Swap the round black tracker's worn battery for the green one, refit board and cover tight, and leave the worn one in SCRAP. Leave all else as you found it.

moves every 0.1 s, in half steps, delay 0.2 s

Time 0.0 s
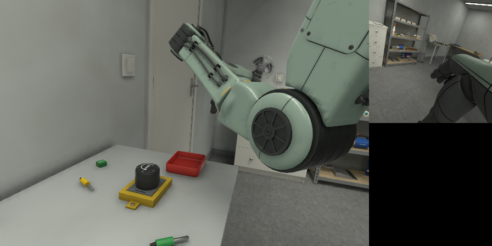C514 R539524427523588543592466520115t519487648i527625649m505626650r484626645e536518321

hold
Rm500498500
Ri497500500m500477498r500488501
Ri495500500m501448482r500451492
Ri493500499m502435455r502429465
Rm502452449r503438437
Rm502478463r503470443
Rm501495485
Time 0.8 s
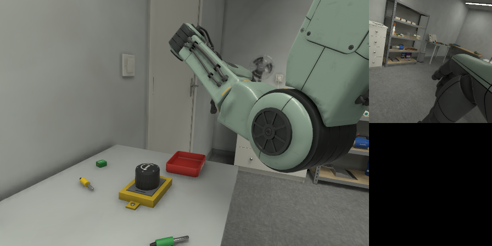C514 R539524427523588542592466520084t519487647i521622650m507558610r485554612e536518321

Rm501498492r500500491
Rm500500494r500500498
R500494500
R500480500m500500498e500482500
R500464500e500464500
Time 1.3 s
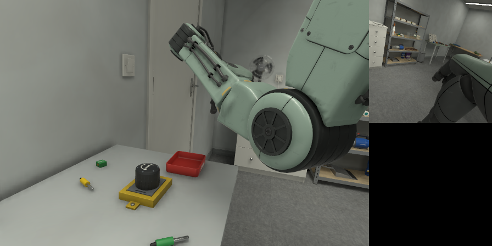C514 R539524427523588542592466520081t520487647i520621650m508553591r486548580e536518321

R500458500e500456500
R500464500e501458497
R500476500e501472497
hold
hold
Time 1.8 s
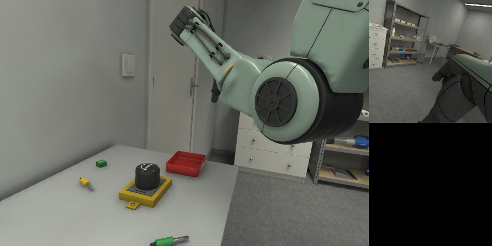C514 R539514427523588543592466520081t520487647i520621650m508553590r486548580e536508321

hold
hold
R491500493498496501500t500501500i499500500
R478504482497492503500t500504501i500496500
R461510465496486506500t500507501i500493500
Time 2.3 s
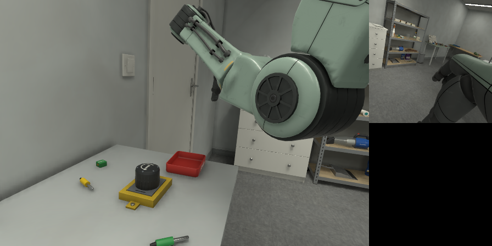C514 R538514426522588542592467521080t520487648i520620650m508553590r486548580e536508321

R446512452494480507500t500510501i500491500
R437514440492476507500t500511501i500491500
R432518432490472508500t500511500i500490500
R432520427488470509500t500511500i500496500
R435520424488470507500t500510500i500496500
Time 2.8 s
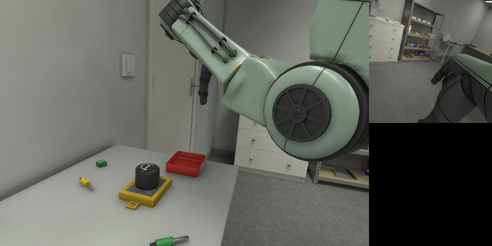C514 R525517414510591540588473538062t520499649i520609650m508552590r486548580e537510313

R438520421486470507500t500503500i500497500
R442520419486470507500t500503500
R448520417486470507500t500506500i500493500m500500499r500500499
R451520414485470506500t500499500i500499500m499500500r500501500
R457518420487472505500t500501500i500499500m499500500
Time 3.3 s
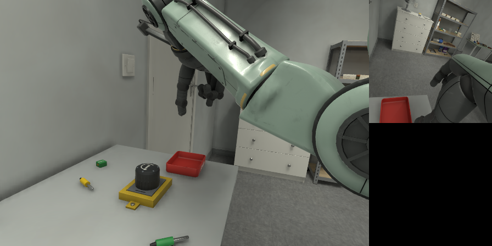C514 R505524389493595529573485567047t520510649i520601650m508552589r486548580e546513297

R465516430489476504500t500498500i500502500m500500501
R477512449491482504500
R486508469493490503500r500499500
R493504486496496501500
hold
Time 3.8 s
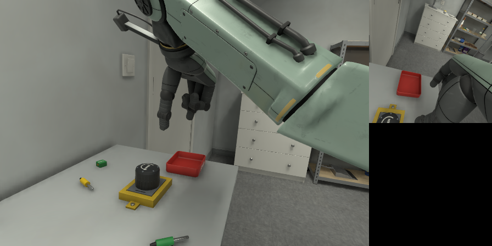C514 R496528372486597518559494580047t520510649i520601650m508552590r486549580e553513291

hold
hold
R493496503497502497500
R481498505494504496500
R461514510488508492500
R450534514482512487500
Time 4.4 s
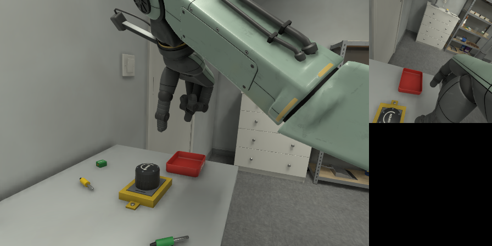C514 R495527372487598517560495580047t520510649i520601650m508552590r486548580e550513293

R448556515482514487500
R454572513483514489500
R466570511488510492500
R477560507492506496500
R486544503496502500500
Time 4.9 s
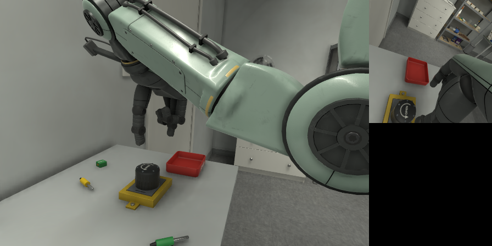C514 R483542375499600503568499573047t520510649i520601650m508552590r486548580e533511304

R492526501
R497512499
R500504500500500500500
hold
R500498500
